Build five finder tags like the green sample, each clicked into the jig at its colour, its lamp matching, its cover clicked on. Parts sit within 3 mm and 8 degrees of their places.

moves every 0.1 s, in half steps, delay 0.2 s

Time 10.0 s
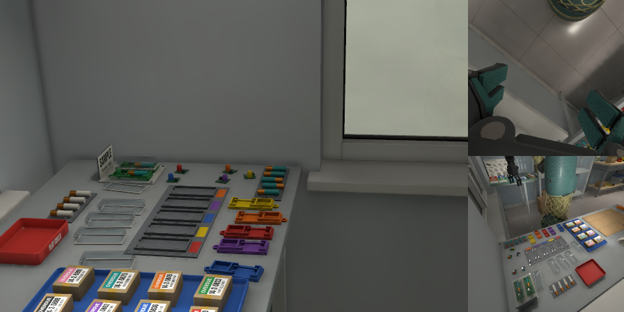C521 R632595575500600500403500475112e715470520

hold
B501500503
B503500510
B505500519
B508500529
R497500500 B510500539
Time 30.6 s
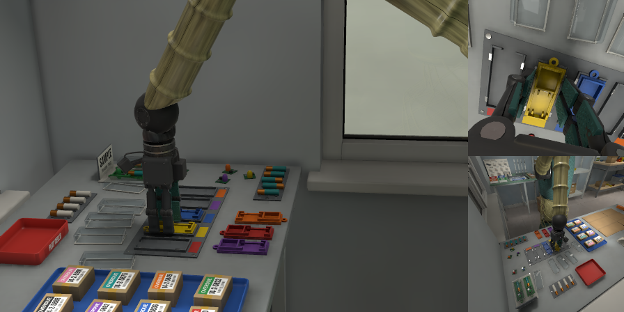C521 R462656581500600500518500598045e524505537

R557474492
R583490488500498500500
R600500486e542458514
R606500486e544458517
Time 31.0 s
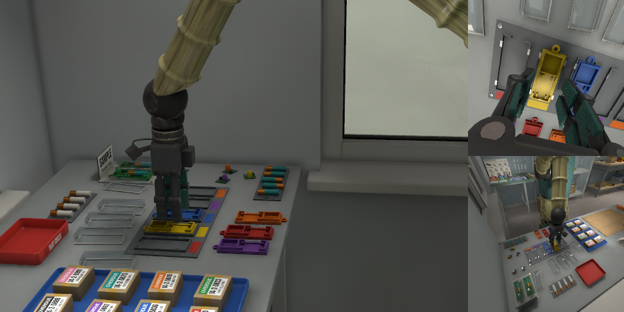C521 R473651579499600500517500599045e530496537

R601506485e537468518
R593516484500498497500e529478520
R569520490e516492518
R543518494e508500512
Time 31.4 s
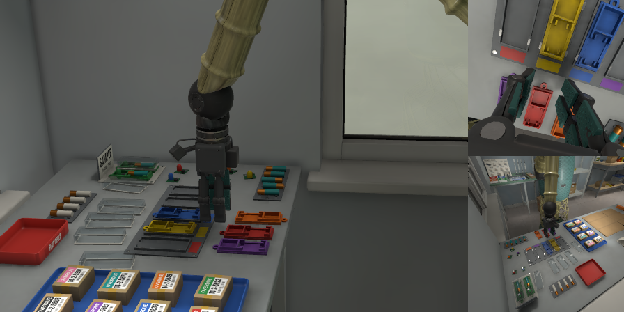C521 R493652576499600500517500599045e539488541

R521510497e501502504
hold
hold
hold
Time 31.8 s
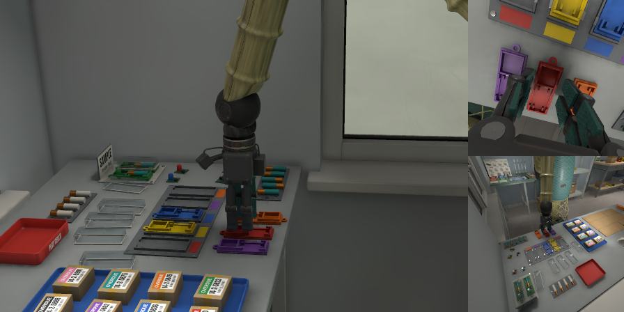C521 R501655575500600500516500599045e540488543

R499506499
R499510499
R499514499
R500516500500502500500
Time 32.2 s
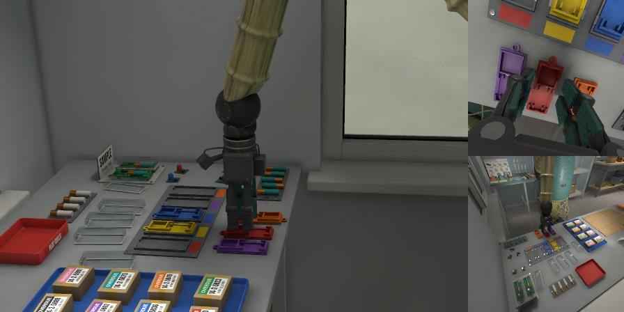C521 R501656575500600500516500599045e539489543

R500514500
R500510500
hold
R500500497500500500477
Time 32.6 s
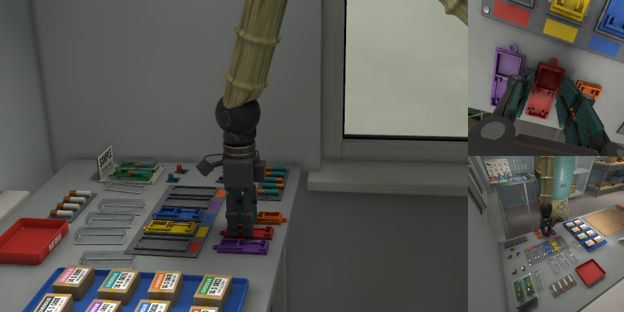C521 R501659575501600500517500599045e537491544

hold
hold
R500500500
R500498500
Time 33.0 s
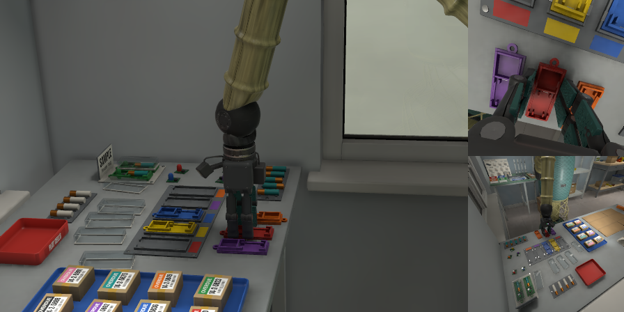C521 R501660575501600500517500599035e537491544

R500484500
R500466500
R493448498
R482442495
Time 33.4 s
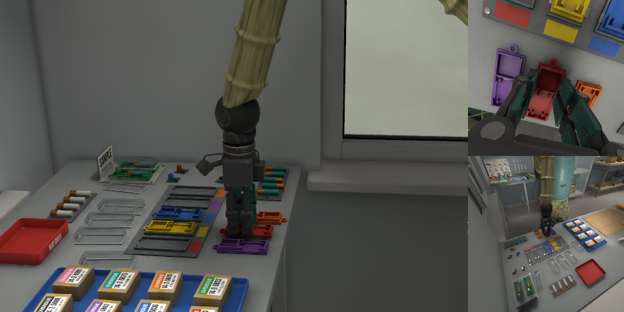C521 R501655575500600500517500599036e539489542

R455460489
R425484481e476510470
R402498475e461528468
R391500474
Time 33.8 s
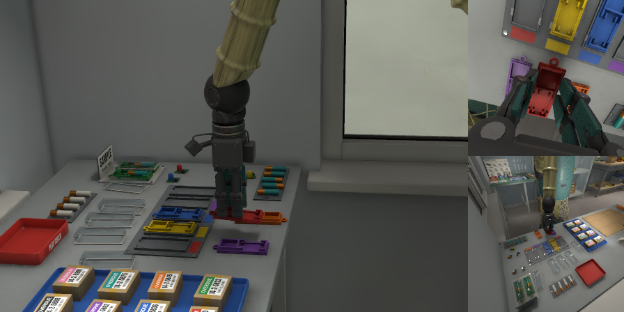C521 R491647573501600500517500599028e539486535

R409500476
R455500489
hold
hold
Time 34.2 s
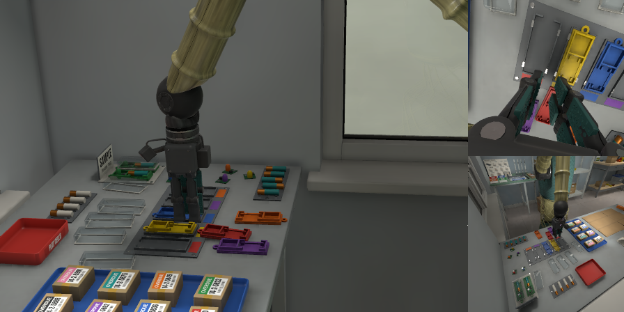C521 R474648569501600500517499599022e531492528

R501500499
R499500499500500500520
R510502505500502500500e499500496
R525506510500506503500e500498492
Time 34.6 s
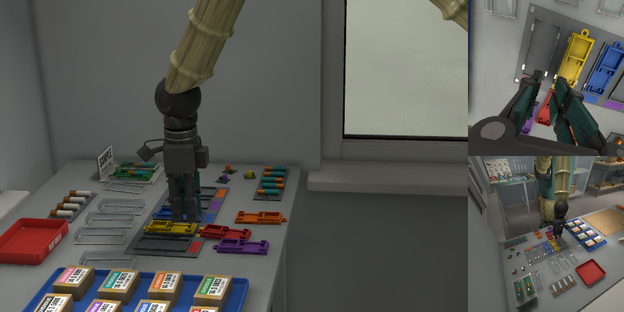C521 R474648569501600500517500599032e531492529

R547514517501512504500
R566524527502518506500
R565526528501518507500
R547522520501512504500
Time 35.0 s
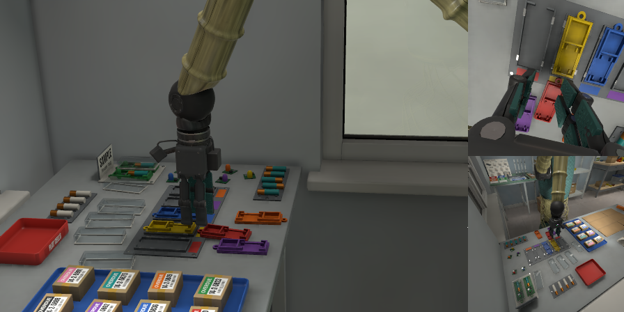C521 R483651572498600501525499597042e533491531

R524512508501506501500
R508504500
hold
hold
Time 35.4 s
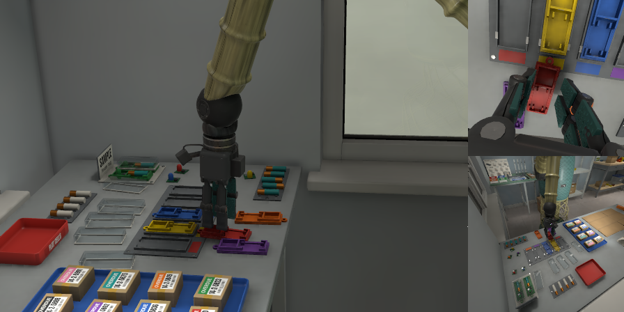C521 R490654575496600502531500595042e535490536

R494504500500494500500
R490508498499490499500
R490512498499492499500
R494512500500494500500
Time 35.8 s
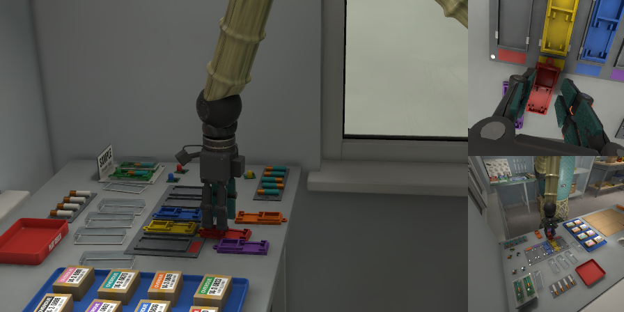C521 R489655575496600501528500596042e534491536

R499512499
R500510500
R500508500
R500506500
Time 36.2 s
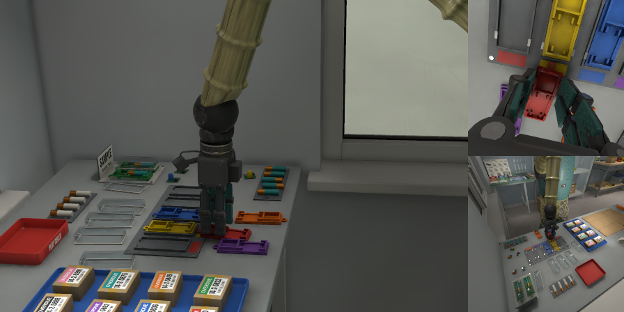C521 R488658575496600501525500597042e533493538

hold
R500500500500500500480
hold
hold
